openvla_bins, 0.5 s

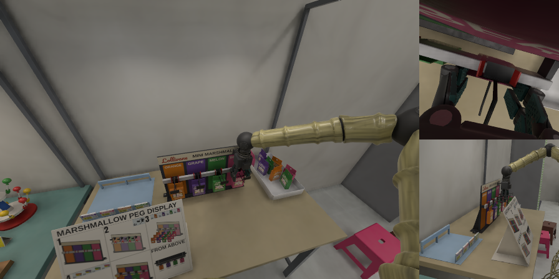R 169 200 776, 0 83 55, 97 -12 19, 69. Base. Camera 760, 0 -84 -55

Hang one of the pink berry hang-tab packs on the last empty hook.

128 128 128 128 128 128 186 128 128 128
